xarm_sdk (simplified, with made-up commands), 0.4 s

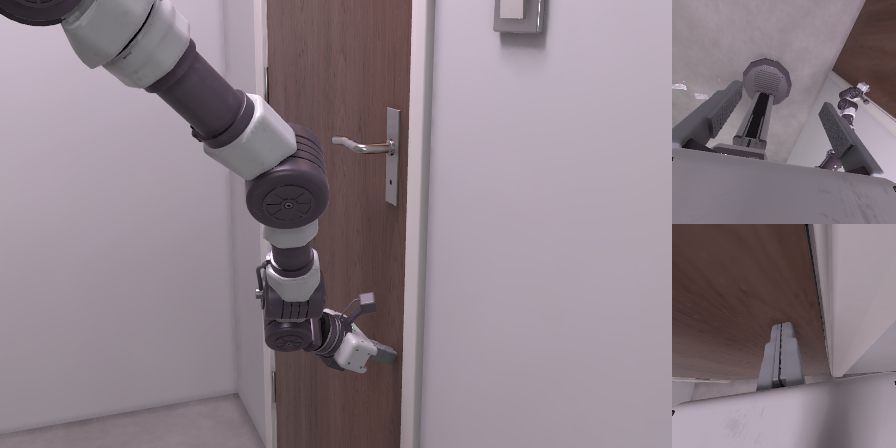R 353 -702 672, 17 -86 -48, -98 -10 -15, 0. L 438 -85 1271, 0 0 -100, 0 -100 0, 104. Camera -675 -211 1223, 90 -34 -27, -35 -94 0
right.set_servo_cartesian([353.4, -701.7, 672.0, -162.2, -59.5, -99.4])
right.set_gripper_position(0)
left.set_servo_cartesian([437.7, -84.9, 1270.6, -179.9, 0.1, 0.0])
left.set_gripper_position(850)

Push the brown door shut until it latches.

right.set_servo_cartesian([348.6, -644.2, 685.2, -162.0, -59.6, -99.7])
right.set_gripper_position(405)
left.set_servo_cartesian([438.0, -87.4, 1270.7, -179.8, 0.1, -0.1])
